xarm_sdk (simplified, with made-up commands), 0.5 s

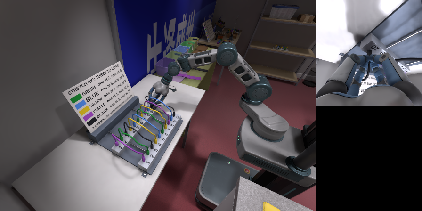R 723 93 891, 35 35 -87, -7 93 35, 3, tips 0 -9 159, 11 0 158, 0 13 160, -14 0 160. Base. Camera 326 731 1515, 37 -66 -66, -87 -49 1
arm.set_servo_cartesian([723.3, 92.7, 891.0, 157.9, 20.5, 175.9])
arm.set_gripper_position(16)
arm.move_thumb(0.0, -8.6, 158.5)
arm.move_index(11.0, 0.0, 158.4)
arm.move_middle(0.0, 13.4, 159.8)
arm.move_ring(-13.9, 0.0, 159.5)
base.move(0.0, 0.0, 0.0)

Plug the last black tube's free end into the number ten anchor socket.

arm.set_servo_cartesian([723.0, 91.7, 893.4, 157.8, 20.7, 175.9])
arm.set_gripper_position(166)
arm.move_thumb(0.0, -25.3, 157.8)
arm.move_index(25.8, 0.0, 157.2)
arm.move_middle(0.0, 26.9, 157.3)
arm.move_ring(-26.7, 0.0, 157.4)
base.move(0.1, 0.1, 0.0)
